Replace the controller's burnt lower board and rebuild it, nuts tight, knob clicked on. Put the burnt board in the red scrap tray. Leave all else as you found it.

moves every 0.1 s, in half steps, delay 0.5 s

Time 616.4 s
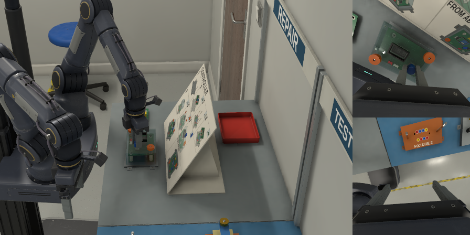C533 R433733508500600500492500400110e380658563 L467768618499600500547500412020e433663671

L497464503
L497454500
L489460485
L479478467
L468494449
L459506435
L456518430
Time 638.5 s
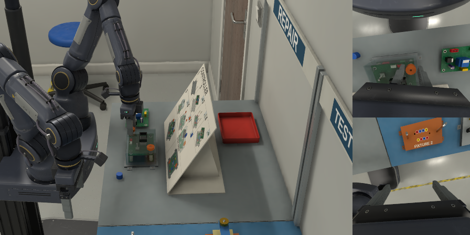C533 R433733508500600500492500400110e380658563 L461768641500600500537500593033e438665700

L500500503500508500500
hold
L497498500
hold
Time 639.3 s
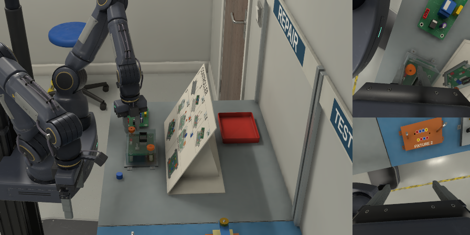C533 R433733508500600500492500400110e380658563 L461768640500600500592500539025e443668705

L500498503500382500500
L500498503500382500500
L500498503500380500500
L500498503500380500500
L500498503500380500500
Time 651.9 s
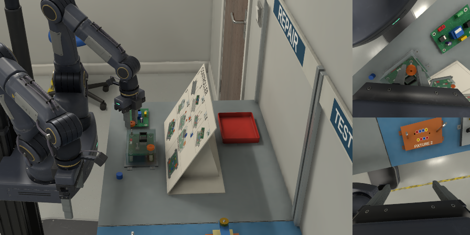C533 R433733508500600500492500400110e380658563 L461760639500600500570500571025e401657665

L486512400499608501500
L486516403497606500500
L489524406497606500500
L489532408499608499500
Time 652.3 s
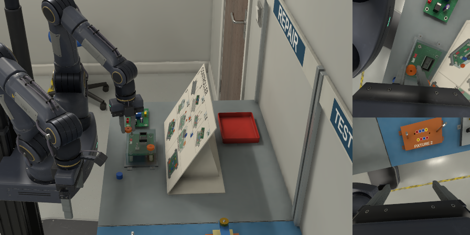C533 R433733508500600500492500400110e380658563 L458759621500600501599500512025e405658660

L489542417499602499500
L490546425499594501500
L492544444499578501500
L494538462499560499500
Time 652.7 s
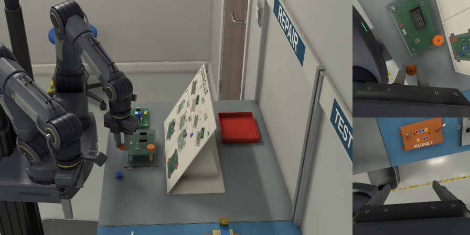C533 R433733508500600500492500400110e380658563 L456763596500600500570500428025e414663651

L496520483499532499500
hold
hold
hold
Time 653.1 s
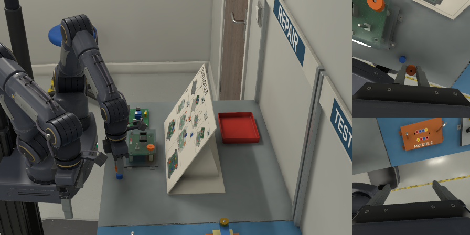C533 R433733508500600500492500400110e380658563 L454773582500600500513500401025e422671641

L499518501
L499534501
L499536501
L499528501
L497520503
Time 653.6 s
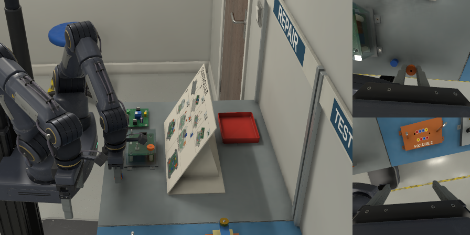C533 R433733508500600500492500400110e380658563 L454775580500600500504500400025e424673639

L499512501
hold
L499500501500500500512
hold
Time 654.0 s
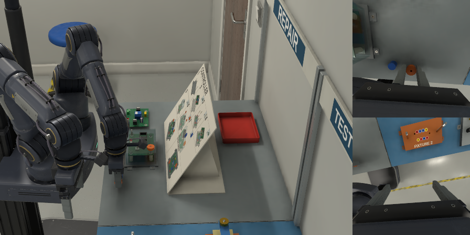C533 R433733508500600500492500400110e380658563 L454781580500600500504500400025e425676636

hold
hold
hold
hold
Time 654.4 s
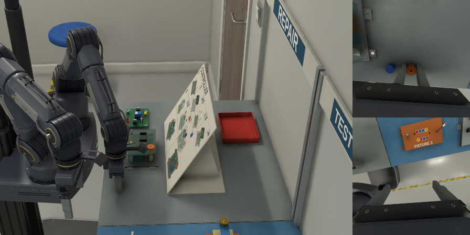C533 R433733508500600500492500400110e380658563 L454784580500600500504500400025e426677635

hold
hold
L499490504
L499480504
L499470501
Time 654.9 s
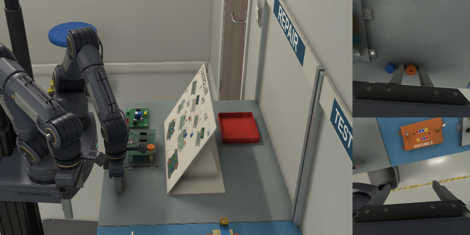C533 R433733508500600500492500400110e380658563 L454784580500600500504500400037e426677635

L499462501499508499500
L503464508500548500500
L509470517500590500500
L517468523500610500500
L520466529500616500500
L523468532500614500500
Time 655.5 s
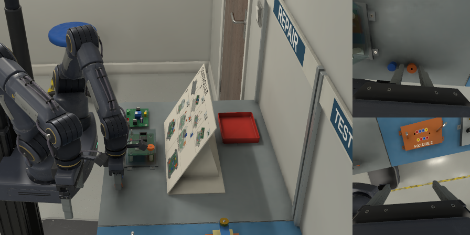C533 R433733508500600500492500400110e380658563 L454778580500600500502500400037e425674638

L523470534500616500500
L524472536500614500500
L524474536500616500500
L524474536501614499500
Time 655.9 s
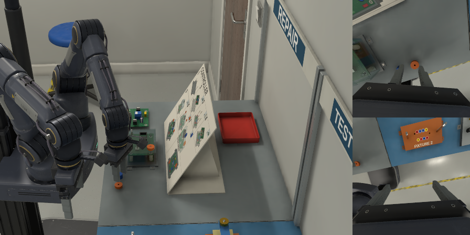C533 R433733508500600500492500400110e380658563 L456772584500600500442500419037e433671647

L524474536500612497500
L524474536500614500500
L526478537500614500500
L527486539500614500500
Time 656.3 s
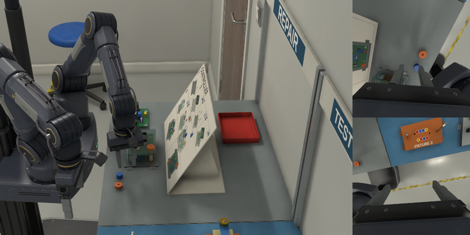C533 R433733508500600500492500400110e380658563 L462766591500600500400500491037e441671659

L527494541500614500500
L527502541500612500500
L529504540499616499500
L526508537501616499500
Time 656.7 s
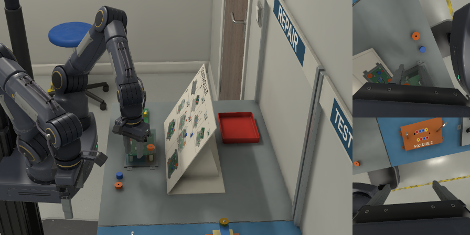C533 R433733508500600500492500400110e380658563 L467761598500600500428500569037e448672669

L524512536501616499500
L518514528500616500500
L512514519500606500500
L506522511500568500500
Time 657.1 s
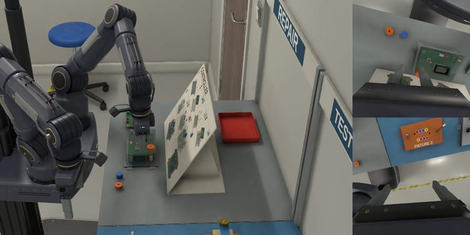C533 R433733508500600500492500400110e380658563 L474760607500600499504501600037e455675679

L500530506500526500500
L496526502
L499516501500498500477
L499506501499498499500
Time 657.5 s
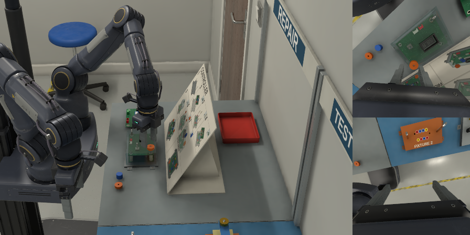C533 R433733508500600500492500400110e380658563 L479763613500600500583500555037e461681686

L499502501
hold
hold
hold
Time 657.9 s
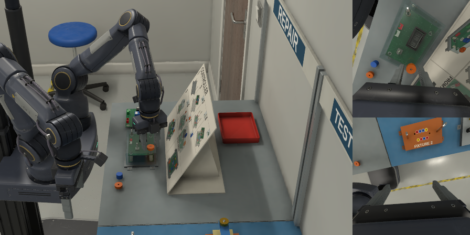C533 R433733508500600500492500400110e380658563 L479768614500600500589500545037e463684686

hold
hold
L499498501500452500500
L499498501500402500500
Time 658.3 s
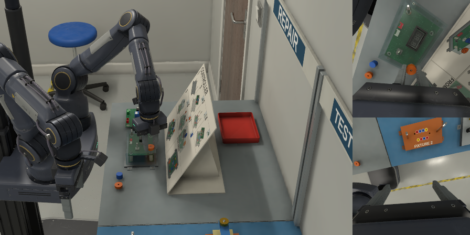C533 R433733508500600500492500400110e380658563 L479769613500600500589500546024e463683686

L499498501500384500500
L499498501500382500500
L499498501500384500500
L500498503500382500500
L500498503500380500500
L500498503500380500500
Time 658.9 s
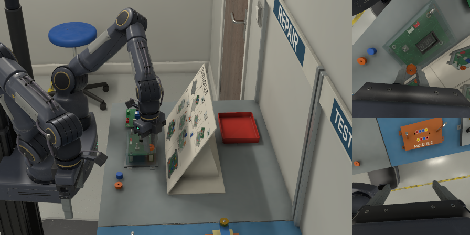C533 R433733508500600500492500400110e380658563 L479769613500600500550500587024e460680683

L500498503500380500500
L500498503500384500500
L499498504500384500500
L499500504500380500500
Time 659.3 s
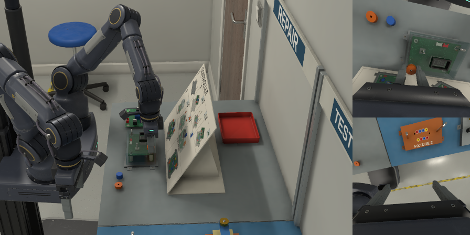C533 R433733508500600500492500400110e380658563 L479769613500600500466500594024e454675679

L499500504500380500500
L499500504500382500500
L499500504500382500500e469486469
L497500503500382500500
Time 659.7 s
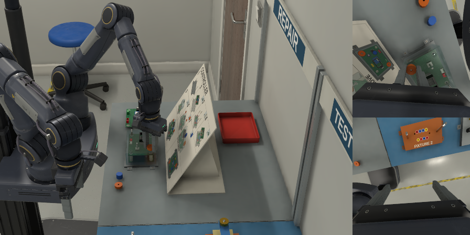C533 R433733508500600500492500400110e380658563 L479769613500600500403500523024e449671675

L497500503500384500500
L497500503500384500500
L497500503499382501500
L497500503499382501500
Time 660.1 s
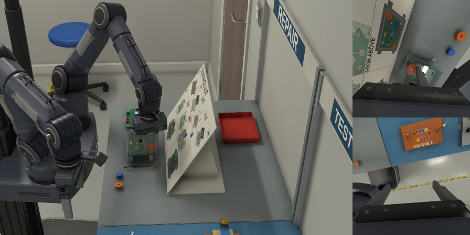C533 R433733508500600500492500400110e380658563 L479769613500600499415500447024e442668669

L497500503500384500500
L497500503500382500500
L497500503500382500500
L497500503500382500500
